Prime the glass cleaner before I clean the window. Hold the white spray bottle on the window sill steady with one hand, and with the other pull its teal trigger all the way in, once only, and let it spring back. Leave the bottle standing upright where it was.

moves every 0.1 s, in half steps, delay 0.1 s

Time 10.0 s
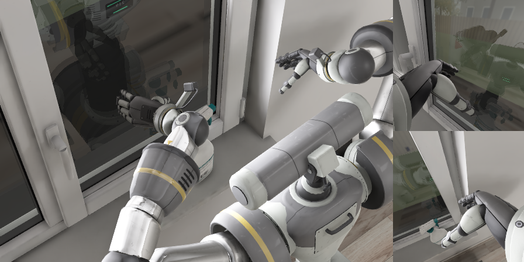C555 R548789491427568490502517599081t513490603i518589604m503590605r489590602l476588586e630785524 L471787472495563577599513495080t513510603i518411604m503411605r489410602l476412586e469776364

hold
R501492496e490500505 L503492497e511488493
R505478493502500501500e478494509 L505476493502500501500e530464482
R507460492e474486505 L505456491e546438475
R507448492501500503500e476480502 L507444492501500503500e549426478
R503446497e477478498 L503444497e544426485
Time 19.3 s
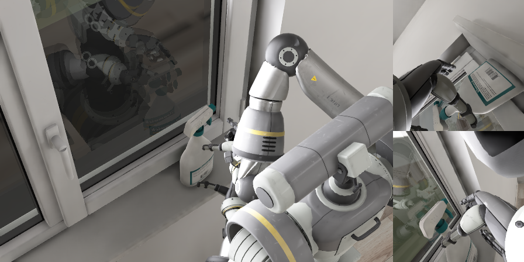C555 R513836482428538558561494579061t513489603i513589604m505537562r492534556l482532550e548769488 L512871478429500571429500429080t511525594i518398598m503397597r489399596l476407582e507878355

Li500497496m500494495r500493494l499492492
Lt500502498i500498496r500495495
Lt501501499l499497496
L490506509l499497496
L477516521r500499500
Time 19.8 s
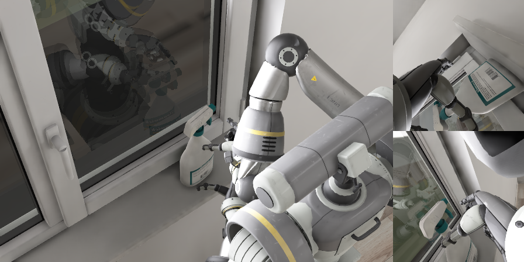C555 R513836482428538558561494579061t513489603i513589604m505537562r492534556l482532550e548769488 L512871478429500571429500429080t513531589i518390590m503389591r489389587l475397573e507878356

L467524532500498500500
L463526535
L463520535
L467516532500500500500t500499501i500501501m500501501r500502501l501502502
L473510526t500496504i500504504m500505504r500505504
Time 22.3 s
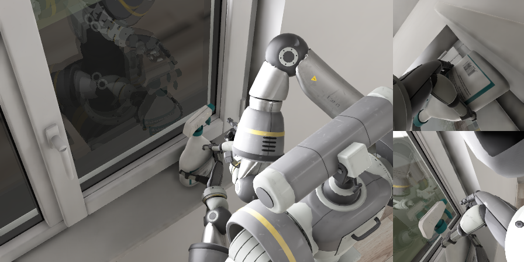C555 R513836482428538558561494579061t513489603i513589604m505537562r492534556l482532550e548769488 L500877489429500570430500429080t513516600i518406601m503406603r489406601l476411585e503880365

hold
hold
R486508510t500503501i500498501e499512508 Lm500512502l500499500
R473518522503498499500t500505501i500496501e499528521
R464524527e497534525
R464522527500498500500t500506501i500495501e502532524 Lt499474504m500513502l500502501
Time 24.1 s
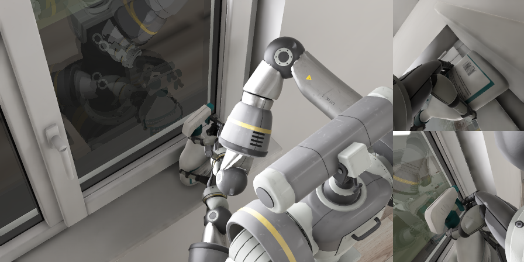C555 R502843491427537558560493580042t513507605i513586605m505537562r492534556l482532550e549781497 L500877490429500570430500429080t513515601i517405601m503405603r489406601l476413586e502880365

R495502496 Lt497474504m501514503
R495502496t500502500
R495500496i500499500
Ri499500500
Rt500501500 Lt496474504m501513502l501500500
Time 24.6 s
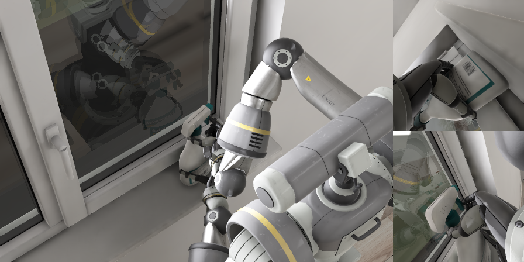C555 R501843490427537558560493580041t513509605i513588604m505537562r492534556l482532550e548781496 L500877489429500570430500429080t513515601i517405601m503406604r489406601l476413586e503880365

hold
Rt500504500i500491503l501500499
Rt501518497i501476504m500500498r500500498l501500498
Rt502530493i502463503m500500497 Lt495475504r502511503
Rt502533491i502463501r500500497l501500498
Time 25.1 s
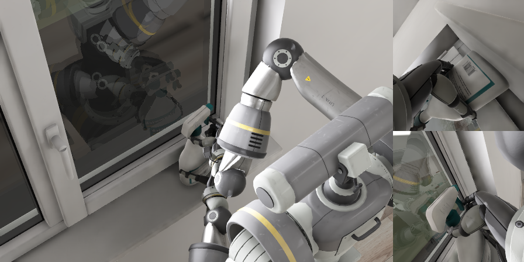C555 R501843490427537557560494580034t513512604i512581606m505537561r492534555l482532549e548781496 L500877489429500570430500429080t513515601i517405601m503405604r489406601l476413586e503880365

Rt503534489i503468498m500500497l501500498
Rt502534487i503473496r500500498
R500498500t503535487m500500497r500500498l500500498
Rr500500498l500500498
Rt503524493i503481499l500500499
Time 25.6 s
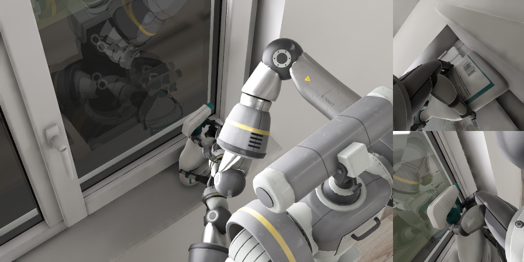C555 R501844490427538557559494580024t511518604i511571607m505537557r492534552l483533546e548782496 L500877490429500570430500429080t512516601i517405601m503405604r489406601l476412586e503880365

Rt503505499i501495500m500500501r500500501l500500501
Rt502498500i500500501
Rt502498501i500500501
Rt503500500i501497501
hold
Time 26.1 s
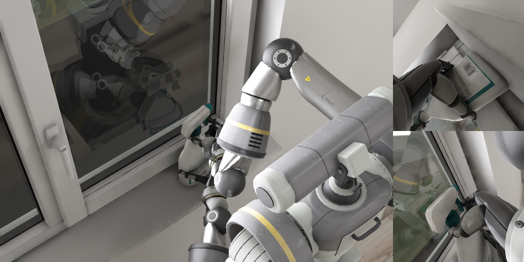C555 R501843490427537558560493580035t509511605i511580606m505537557r492533552l482533547e548781496 L500877489429500570430501429080t512516601i517405601m503406604r489407601l476413586e503880365

Rt504501499i501495501 L502502501499500502500
Rt504495500i500501500m500500502r500500501l500500501
Rt505490500i501504499m500500503r500500502
Rt505487500i502505499m500500504l500500501 Lt496475504i502516505r501512503l499500500
Rt501491500i503505499r500500502l500500501
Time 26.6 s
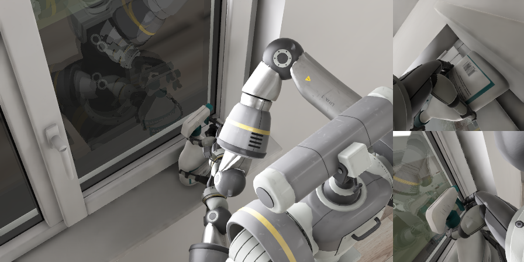C555 R501843490427537558560493580045t514504604i511585605m505537560r492533554l482533548e548781496 L500877489428500570430501428080t512516601i517405601m503406604r489407601l476413586e503880365

Rt499496500i503504499l500500501
R501500496t498497500m500500501l500500501 Lt497483504i501511504m501509502r501508502
R512494490t498495500l500500501e498482489 Lt499495501i500503501m500502500r500502501
R524488481t499493499e497468480 Lt500501500i499500500m500499500r500499500
R542480473i500499500e498458471 Li500500499e503500499
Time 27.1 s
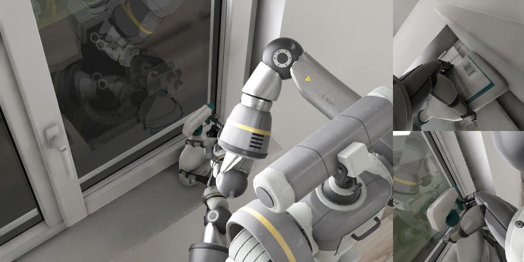C555 R503842489427537557560494580057t513493604i514590603m505537562r492533555l482532549e548780495 L500877490429500570430500429080t512516601i518404600m503405603r489405601l475413586e503880365

R559474469i499499500e501452468 Lt500501499i500500499m500500499r500500499l500499499
R569472475e508448473 Lt500501499i500500499m500500499r500500499
R571474486e513456482 Lt500502498i500497498m500497497r500497498l500496497
R562480495e515466493 Lt500506495i500493496m500492494r500492494l500491493
R546486502e515476501 L501500498t501507495i500491494m500491493r501494495l499486489
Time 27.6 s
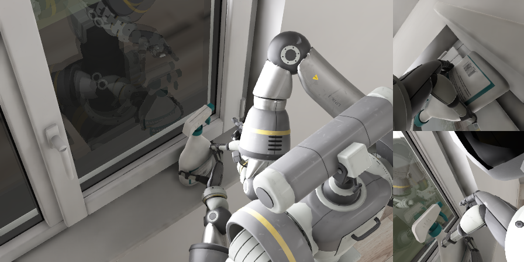C555 R519836483427537557559493580059t513490603i513586605m505537562r492533555l482533549e549768489 L500877489429500570430500429080t512520599i517402598m503402601r489403599l476412586e503880365

R524492505e509488499 L510500491t499508493i500490492m501490492r501493494l499487488
L523500479t501507493i500493494m501492493r500491492l498489489
R500500500 L537500465r500492494
L547500456r500494495l499495495e538498456
L551500451t500501499
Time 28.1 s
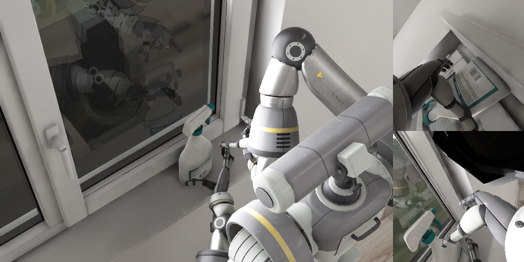C555 R523834483427537557560493580059t513490603i513585605m505537562r492533555l482533549e551764489 L506877484429500570430500429080t513531589i517391590m504390591r489391589l474396572e507880361

L551500451r500499499e567494448
L543498459e574494455
L533498470
L516500485
hold
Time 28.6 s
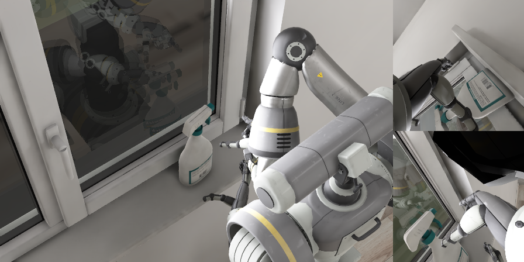C555 R524834483427537557560493580059t513490603i513585605m505537562r492533555l482533549e551765489 L517877473429500570430500429080t513531589i517390590m504389591r489389587l475396571e523879348

hold
hold
hold
hold
hold
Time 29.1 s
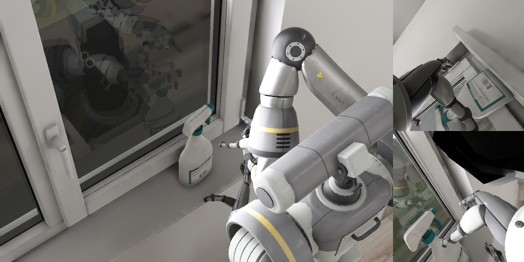C555 R523834483427537557560493580059t513490603i513585605m505537562r492533555l482533549e551765489 L517877473429500570430500429080t513531589i517390590m504389591r489389587l475396571e523879348

hold
hold
hold
hold
hold
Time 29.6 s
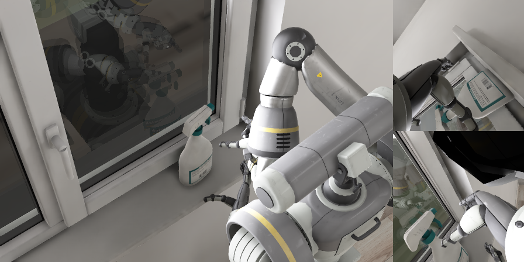C555 R523834483427537557560493580059t513490603i513585605m505537562r492533555l482533549e551765489 L517877473429500570430500429080t513531589i517390590m504389591r489389587l475396571e523879349

done
